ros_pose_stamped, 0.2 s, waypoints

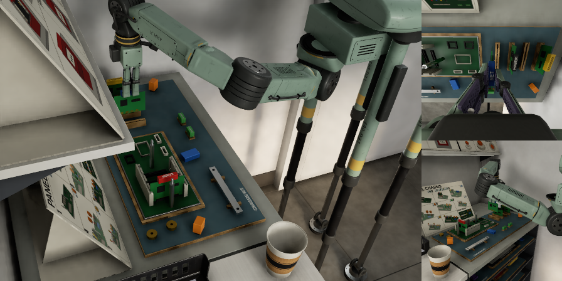R 722 -170 166, 0 0 -100, 0 -100 0, 11. Base. Camera 1024 915 932, -36 -68 -64, -91 41 8
pose: {position: {x: 0.7217, y: -0.1698, z: 0.1656}, orientation: {x: 1.000, y: -0.001, z: 0.001, w: 0.001}}
gripper: {position: 0.0113}
base: {forward: 0.0000, left: 0.0000, turn_left: 0.000}

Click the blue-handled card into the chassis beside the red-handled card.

pose: {position: {x: 0.7215, y: -0.1180, z: 0.2006}, orientation: {x: 1.000, y: -0.001, z: 0.000, w: 0.001}}
gripper: {position: 0.0004}
base: {forward: -0.0001, left: 0.0000, turn_left: 0.000}
